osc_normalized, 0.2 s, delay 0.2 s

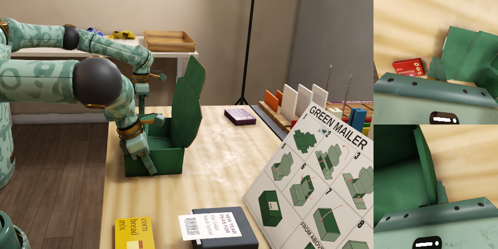R 529 -91 22, 42 -3 -91, -8 -100 0, 10. L 556 315 33, 0 -6 -100, -7 -100 6, 0. Base. Camera 377 -989 542, 25 89 -39, 97 -25 4

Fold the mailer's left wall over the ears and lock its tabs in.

[0.000, 0.000, 0.000, 0.000, 0.000, 0.000, 0.83, -0.005, -0.065, 0.063, -0.007, 0.000, -0.003, 0.99, 0.000, 0.000, 0.000]
